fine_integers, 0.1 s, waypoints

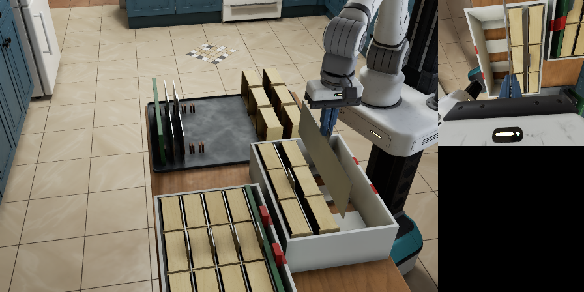R 562 260 267, 2 -1 -100, 93 -38 2, 2. Base. Camera 1212 848 876, -41 -67 -62, -85 53 0
56236,25959,26656,25950,17474,156,178,0,0,0

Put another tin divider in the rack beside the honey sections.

56163,26265,25930,25895,17445,231,11,-73,0,1
